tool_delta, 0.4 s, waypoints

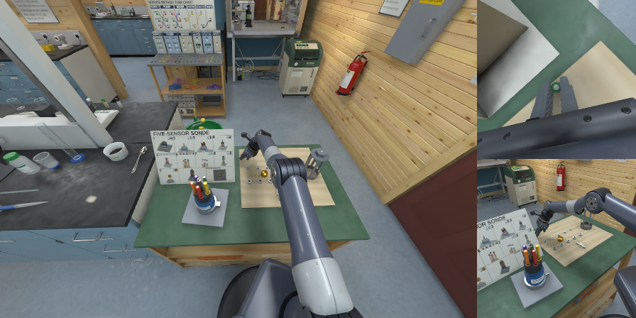R 22 725 656, -45 87 21, 41 -1 91, 14. Base. Head 33 49. Camera 774, 0 75 66, 100 0 0

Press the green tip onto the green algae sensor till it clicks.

R494393405519500470486 B500500500 E499500
